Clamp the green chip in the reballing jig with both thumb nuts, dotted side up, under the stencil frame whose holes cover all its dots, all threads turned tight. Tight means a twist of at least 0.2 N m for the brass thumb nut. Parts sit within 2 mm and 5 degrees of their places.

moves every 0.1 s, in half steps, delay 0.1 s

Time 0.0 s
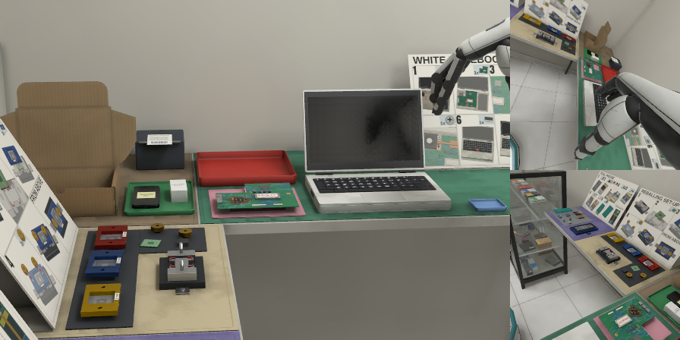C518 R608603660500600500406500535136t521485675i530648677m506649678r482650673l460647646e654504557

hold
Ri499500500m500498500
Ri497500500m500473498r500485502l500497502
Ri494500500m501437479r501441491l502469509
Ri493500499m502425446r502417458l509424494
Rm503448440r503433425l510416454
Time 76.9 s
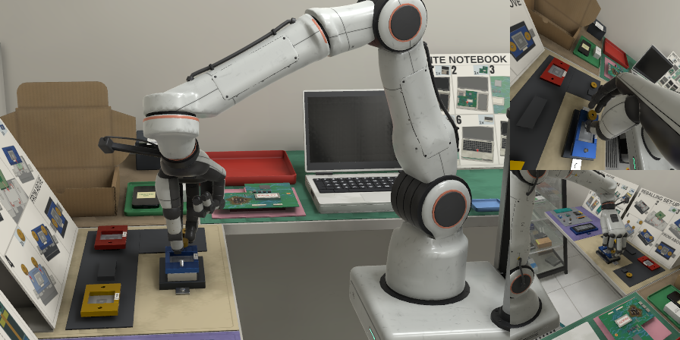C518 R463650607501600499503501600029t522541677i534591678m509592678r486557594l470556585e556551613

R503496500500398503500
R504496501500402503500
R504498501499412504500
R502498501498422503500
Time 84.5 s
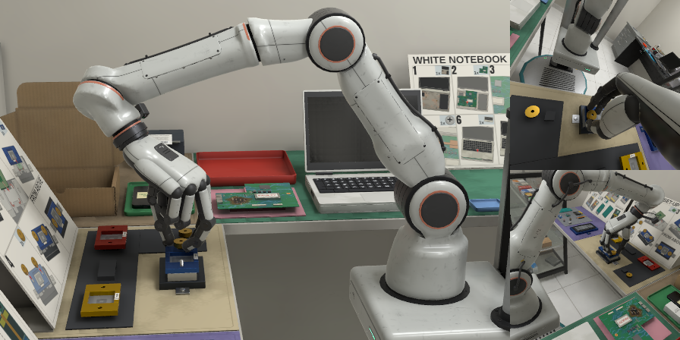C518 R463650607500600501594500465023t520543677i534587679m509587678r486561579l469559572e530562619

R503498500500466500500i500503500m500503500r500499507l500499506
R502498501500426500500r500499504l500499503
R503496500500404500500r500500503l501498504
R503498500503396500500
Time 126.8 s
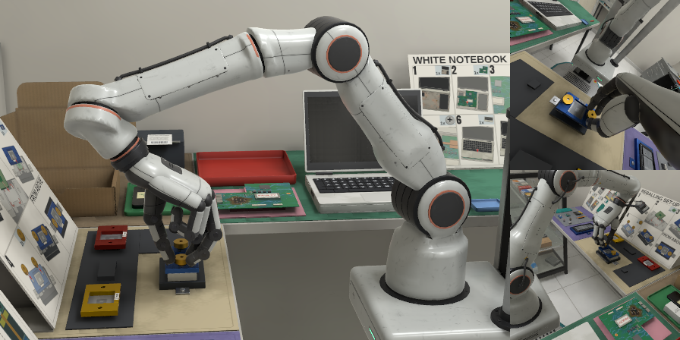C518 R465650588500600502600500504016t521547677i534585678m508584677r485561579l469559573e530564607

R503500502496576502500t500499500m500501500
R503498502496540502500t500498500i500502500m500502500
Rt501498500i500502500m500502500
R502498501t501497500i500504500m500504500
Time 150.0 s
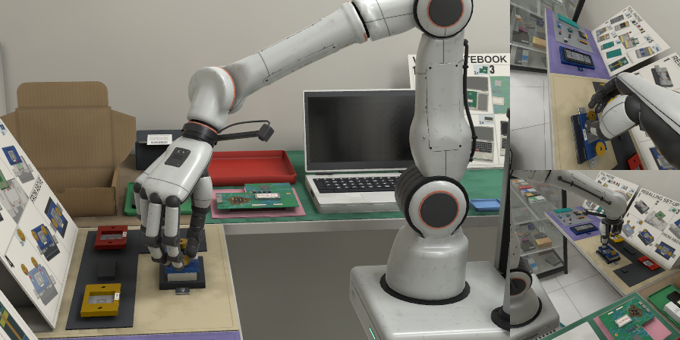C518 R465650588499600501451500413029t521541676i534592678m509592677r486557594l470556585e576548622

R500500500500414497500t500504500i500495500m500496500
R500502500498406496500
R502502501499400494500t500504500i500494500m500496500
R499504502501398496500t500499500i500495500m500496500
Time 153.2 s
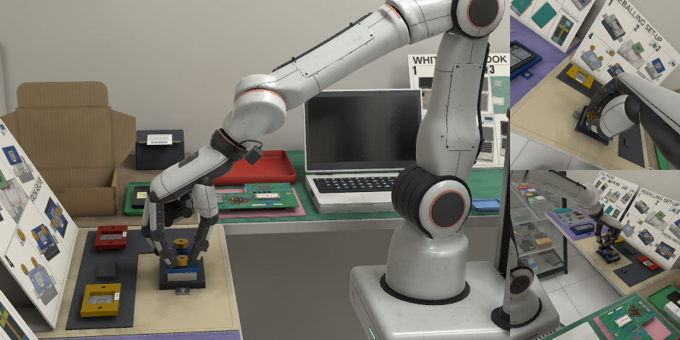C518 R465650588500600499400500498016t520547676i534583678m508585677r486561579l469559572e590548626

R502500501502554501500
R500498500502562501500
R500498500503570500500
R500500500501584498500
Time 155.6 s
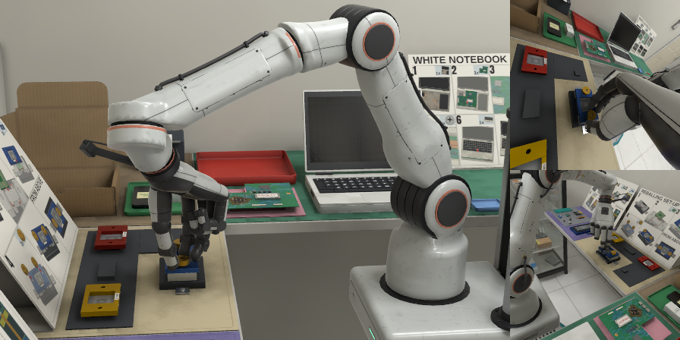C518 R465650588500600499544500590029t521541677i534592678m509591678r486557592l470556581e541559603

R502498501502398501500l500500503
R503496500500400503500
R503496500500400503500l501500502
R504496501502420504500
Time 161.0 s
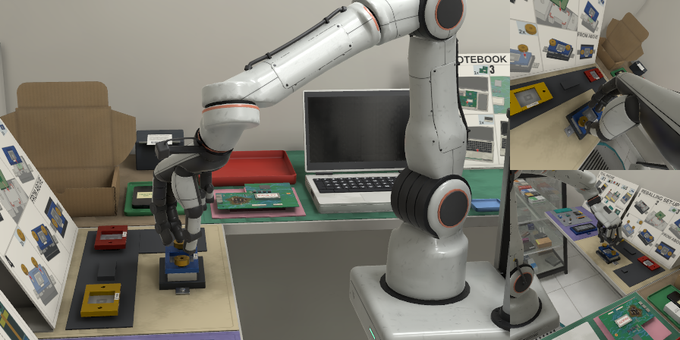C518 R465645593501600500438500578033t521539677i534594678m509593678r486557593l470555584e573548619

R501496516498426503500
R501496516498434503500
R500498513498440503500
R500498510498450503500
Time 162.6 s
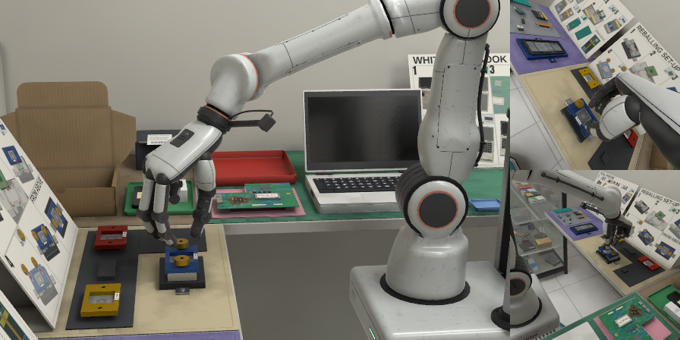C518 R464645600500600501418500442033t521539677i534594678m509593678r486557594l470555584e587548623

R499500512500440497500
R500502513500432497500
R499502514498424499500
R498500516500420497500
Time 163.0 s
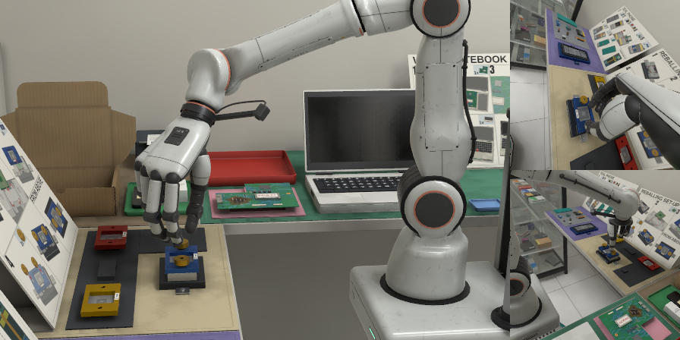C518 R464645602499600501452500412033t521539677i534594678m509593678r486557594l470555584e574548623

R499500514501420496500
R499502514499420494500
R499502514499420494500
R499500512501434496500
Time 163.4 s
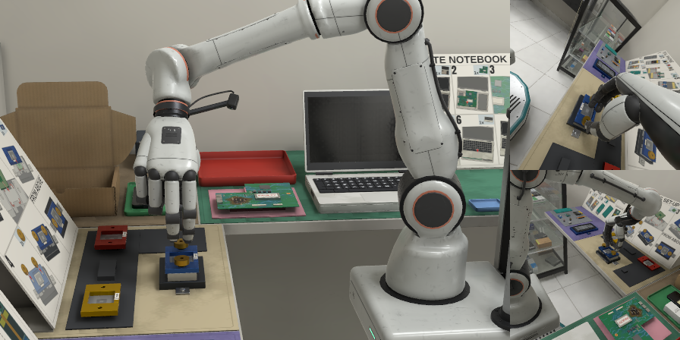C518 R464644605498600500512500401033t521539677i534594678m509593678r486557594l470555584e554551625

R498500509502450494500
R501500506502470494500
R500502503
R502500501501498498500
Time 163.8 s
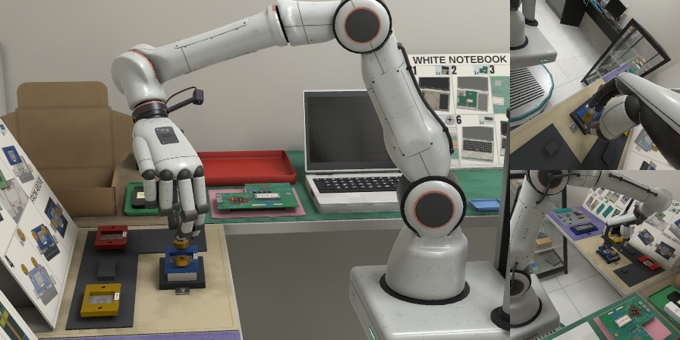C518 R463645607499600499549500413033t521539677i534594678m509593678r486557594l470555584e543555625

hold
hold
R502506501
R502516501501500498500
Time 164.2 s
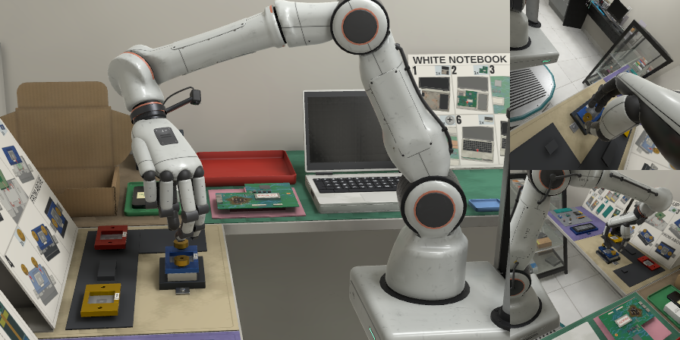C518 R463645607500600500550500413033t521539677i534594678m509593678r486557594l470555584e542556625

R502520501
R503516500
R504512501
R503510502
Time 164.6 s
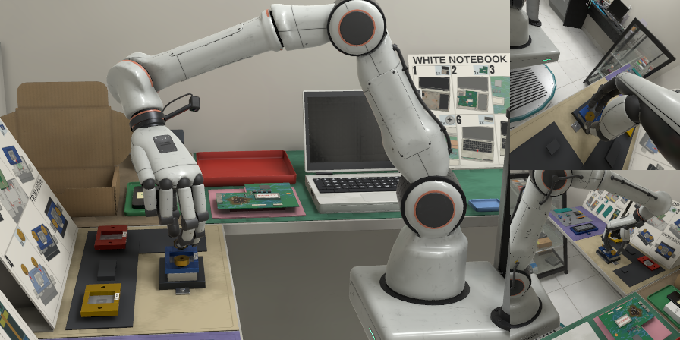C518 R463649607501600500550500413033t521539677i534594678m509593678r486557594l470555584e541556625

R500506503497500500500
R500504503492500497500t501502500i500499500
R499502504491500496500t501506500i500495500m500496500
R499502504491500496500
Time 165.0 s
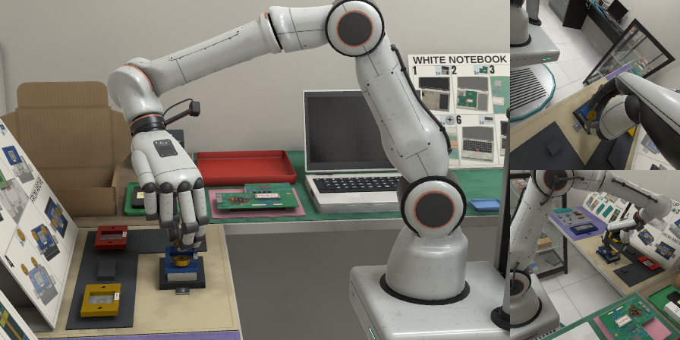C518 R464650607502600498550497413033t521539677i534593678m509593678r486557594l470555584e540557626

R500502503494500495500t500505500i500495500m500496500
R502502501497500498500t500504500i500495500m500496500
Rt500504500i500495500m500496500
Rt500499500i500495500m500496500
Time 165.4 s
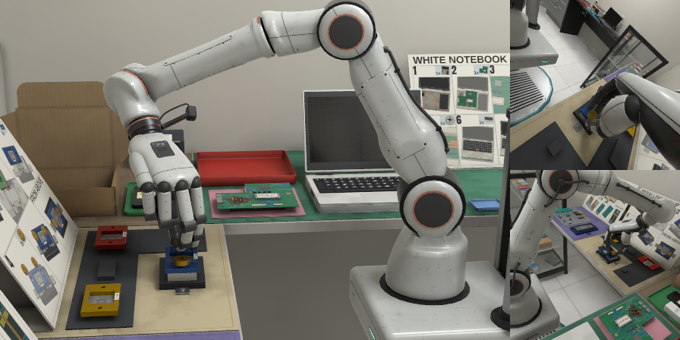C518 R463651607505600493550491414021t522545677i534587678m509588678r486557594l470555584e537558627

Rt500503499i500499500m500499500
Rt501514496i499495498m500495498r500500498l500501498
Rt502525492i498491496m499491496r500500496l501501496
Rt503530489i497487495m499488494r500500496
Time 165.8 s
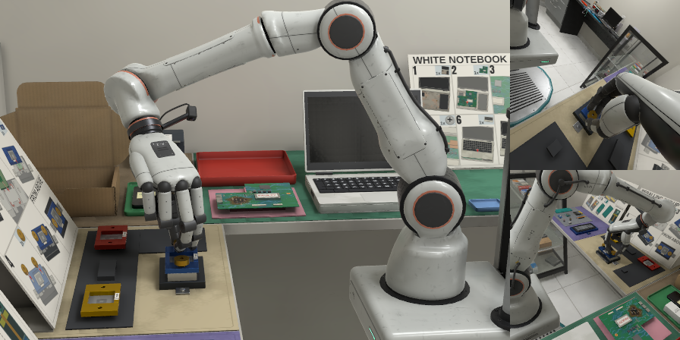C518 R463651607505600493550491414017t521547677i534584678m509586678r486557592l470556583e537558627

Rr500500496l501501496
R501496498500516500500t503528490m500488495r500500496l501501497
R503496500500536500500r500501496l501501497
R504496498499548502500r500501496l500501497
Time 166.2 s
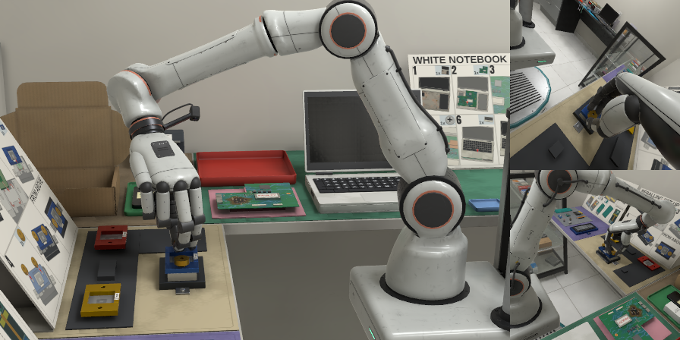C518 R463651607505600493542492410015t520548676i534583677m509585677r486557587l470557578e538558627

R503496500499550502500r500501496l500501497
R501496498499550502500t508528490m499487494r499501496l500501497
R500496497499552502500
R500496497500552503500t513527491m499485493r499501497l500501498
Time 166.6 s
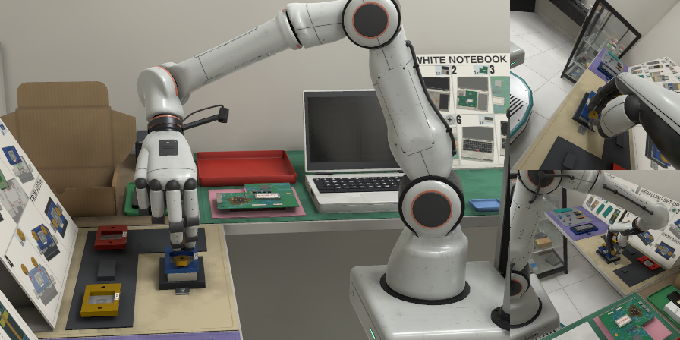C518 R464651608502600492507492401015t514549676i534582677m509587678r486558582l470558574e548553628

R500496497500552503500
R501496498500552503500t515528491r500502498l500501499
R504496498500552503500t515528490i497487495m499489495r500502499
R504496498499552504500
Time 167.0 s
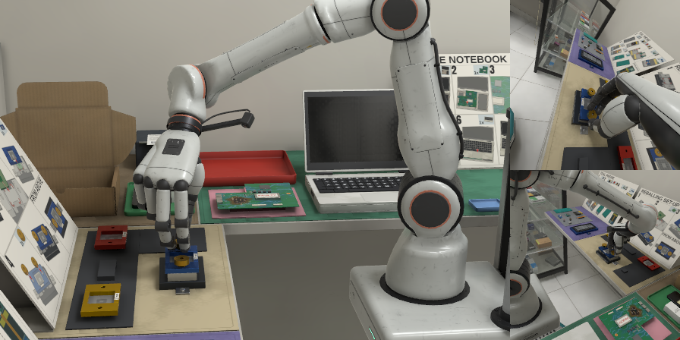C518 R464651607499600492470492405014t516548676i534583677m509584676r486560580l469560572e560550626

R503496500499550504500
R500496500500536503500
R498496499500518503500
Rt514528490i497489496m500486494
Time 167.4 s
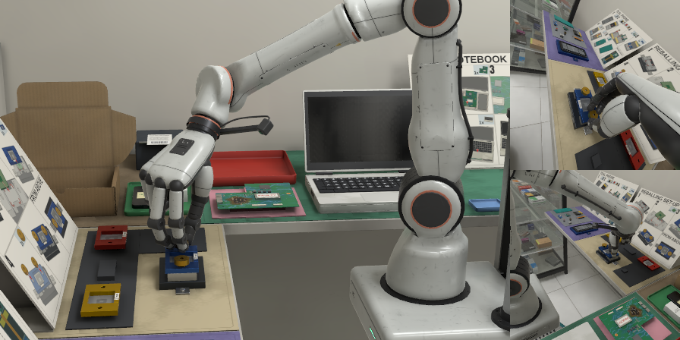C518 R464651607496600493444492418014t516549676i534582677m508586677r486560579l469560572e573548624

hold
Rt514526492i497490497m500487495
Rt506512497i499495499m500494498
R497496500500500500500t499500500i500500499m499500500
R497496500501498498500t500499500i500501500m500501500
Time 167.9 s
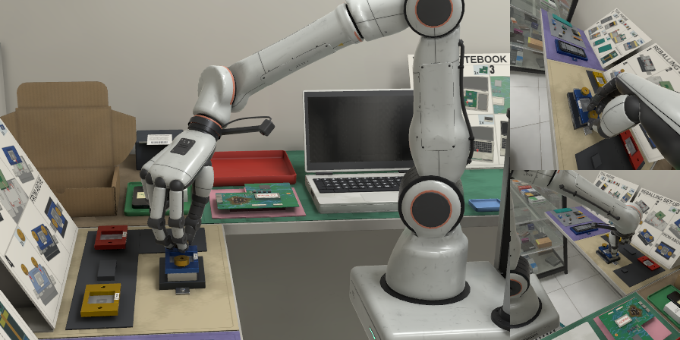C518 R464651607496600493443492418015t516548676i535582677m508586678r486560579l469560572e574548623

R497494500504500498500t501499500i500502500m500502500
R497494500508502496500t501499500i499502500m500502500
R497492498510500493500t501497499i499504499m500504499
R500494497509500494500t503495500i499506500m500503500r500500504l501497504
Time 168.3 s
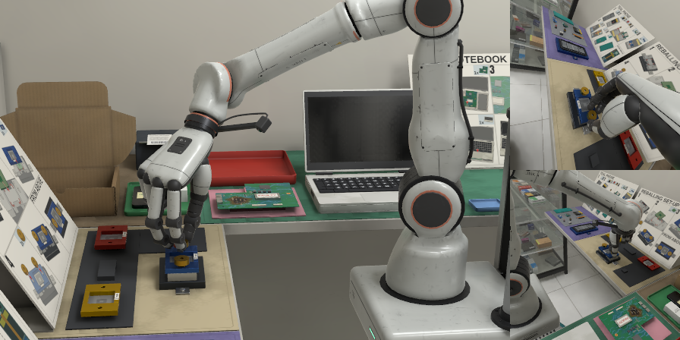C518 R464650607498600497444497417021t516545676i535586677m508589678r486560579l469560572e574548623

R500496500t504497500r500498505l500498504
Rm501500501r500497510l501497507
Rt502500500m501500500r500499506l501499504
Rr500500505
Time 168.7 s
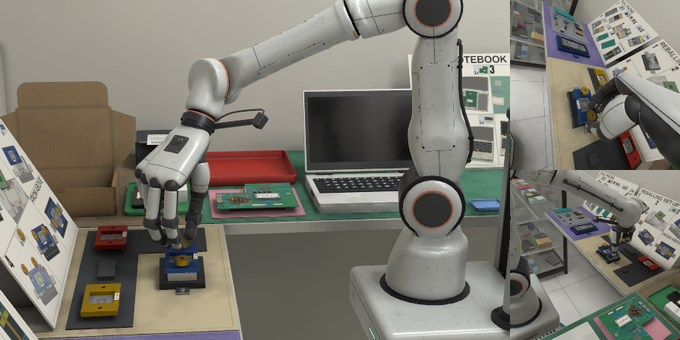C518 R464650607500600500444500417028t520542676i534591678m509591678r486558588l469556579e573548623

Rr500500503l500500502
Rr500500503l500500502
R501500498r500500503l500500502
Rr500499502l501500502
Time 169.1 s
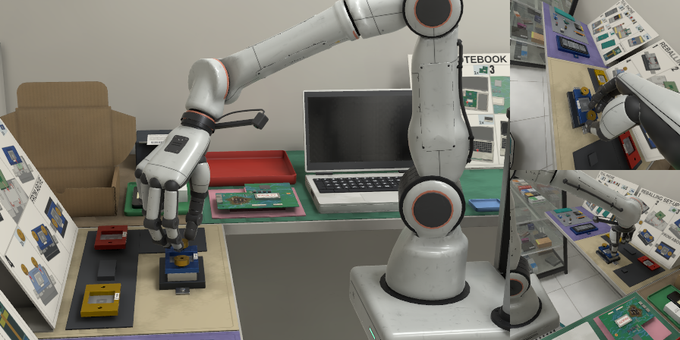C518 R464650607500600500444500417028t521542676i534591678m509591678r486558592l469556582e573548623

Rl501500502
hold
Rl500499501
R502492501l500499501
R502476501
R500456500t501495500i500505500m500505500
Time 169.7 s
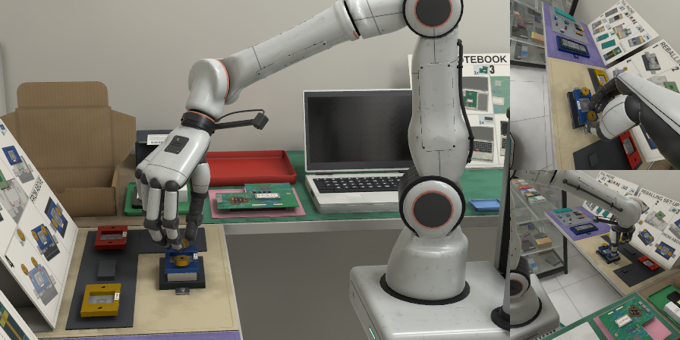C518 R464649607500600500444500417028t521542676i534591678m509591678r486557594l470555584e573548623

R500434500t501489500i500511500m500511500
R500418500t500485500i500515500m500515500
R502414501t500483500i500517500m500516500
R502422501t500483500i500517500m500517500
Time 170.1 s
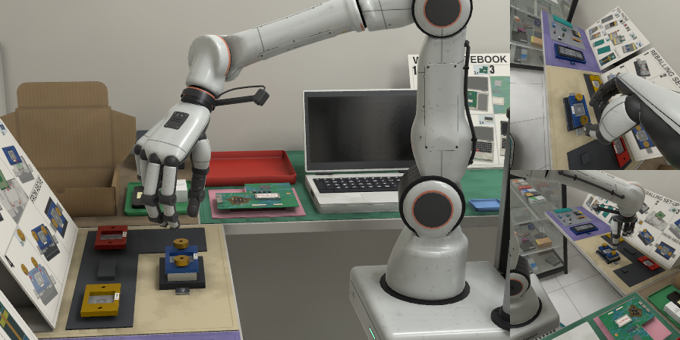C518 R464636607500600500444500417050t521531676i534602678m509602678r486557594l470555584e578548623

R500438500t500483500i500517500m500517500
R500460500t500483500i500516500m500517500
R500482500t500483500i500516500m500516500
Rt500483500i500516500m500516500
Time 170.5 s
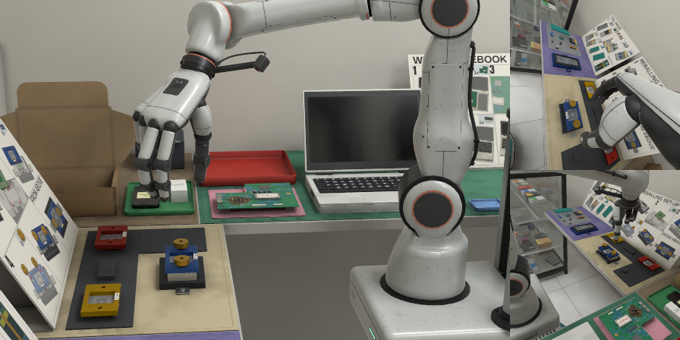C518 R464623607500600500444500417095t521509676i534625678m509625678r486557594l470555584e580548622

Rt500484500i500516500m500516500
Rt501488499i500512499m500513500
R502498501t501493499
Rt500497499i500502499
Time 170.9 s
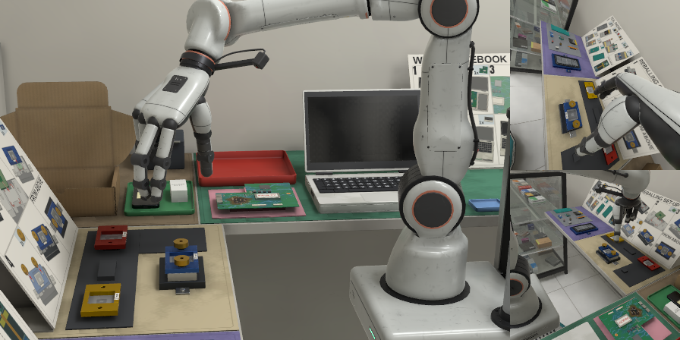C518 R463622607500600500444500417136t521487676i534646678m509646678r486557594l470555584e580548622

hold
hold
hold
hold
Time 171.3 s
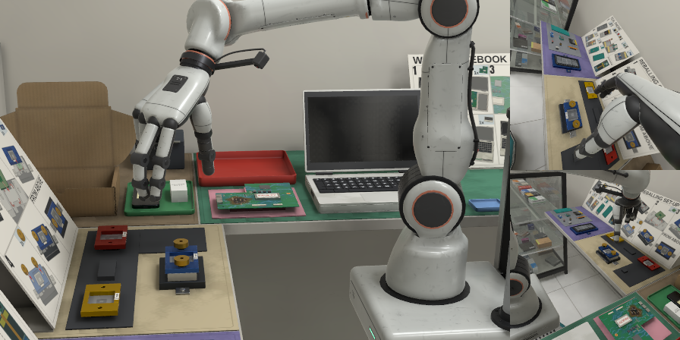C518 R464622607500600500444500417136t521484675i534648677m509649678r486557594l470555584e580548622

hold
hold
hold
hold
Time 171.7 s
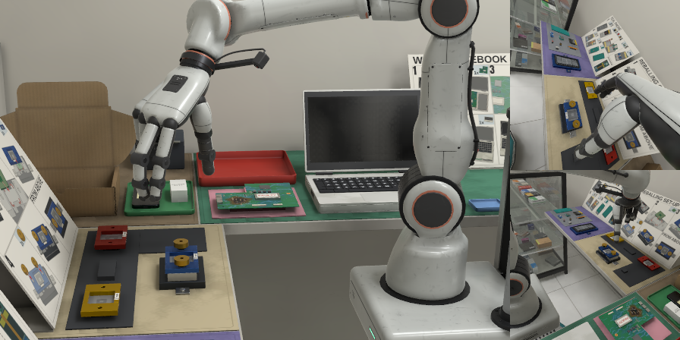C518 R464622607500600500444500417136t521484675i534648677m509649678r486557594l470555584e580548622

hold
hold
hold
hold
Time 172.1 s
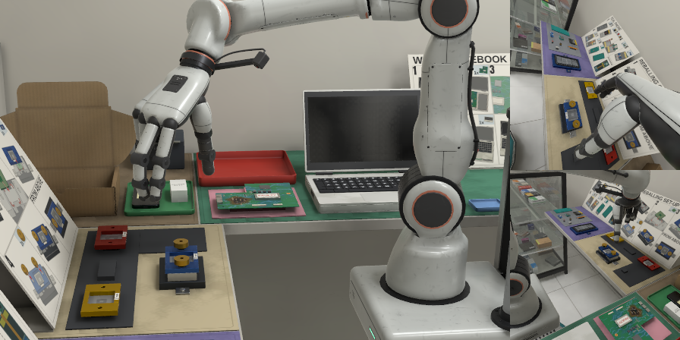C518 R464622607500600500444500417136t521484675i534648677m509649678r486557594l470555584e580548622

done
